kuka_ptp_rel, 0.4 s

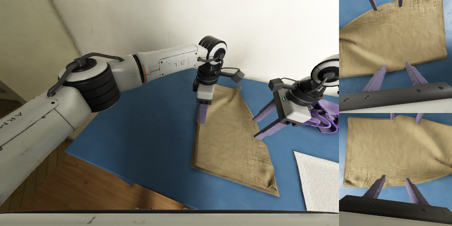R joints 60 73 -61 111 -94 88 -36, 414 -341 52, 4 12 -99, 95 -32 0, 71. L joints 85 -13 -87 51 -91 85 -44, 482 -143 53, -4 -12 -99, -95 31 1, 71. Torso joints 316. Base. Head 0 52. Camera 146 0 478, 62 0 -78, 0 -100 0

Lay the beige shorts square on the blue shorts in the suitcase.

R: PTP_REL {A1 1.62, A2 -2.86, A3 -4.78, A4 -0.48, A5 -4.11, A6 0.73, A7 2.64}
R: GRIP(71.7)
L: PTP_REL {A1 -2.30, A2 -0.19, A3 -0.63, A4 -0.63, A5 -0.64, A6 -2.58, A7 -0.63}
L: GRIP(71.2)
SET_torso({t1 -1.1})
